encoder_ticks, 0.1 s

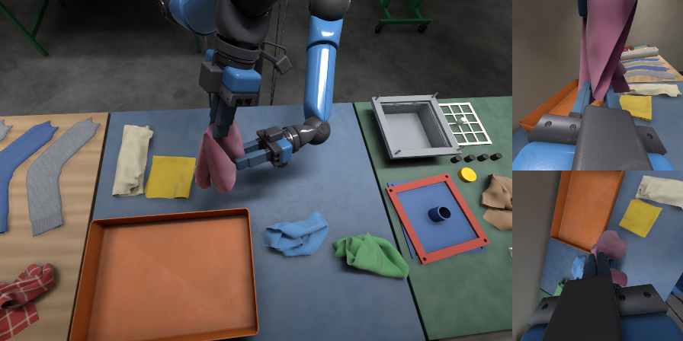R joints -35 15 114 -28 -112 79, 501 -39 336, 43 -24 -87, -80 -55 -24, 6. L joints -4 1 69 105 -65 -138, 503 -6 212, 43 -90 7, -82 -42 -39, 28. Torso joints 840. Base. Camera 738 10 704, -39 5 -92, 0 100 6
1648,2213,3345,1724,773,2946,6,2006,2058,2831,3243,1314,479,28,840,0,0,2048

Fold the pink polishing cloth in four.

1648,2213,3345,1725,772,2946,0,2006,2058,2831,3243,1314,479,28,840,0,0,2048
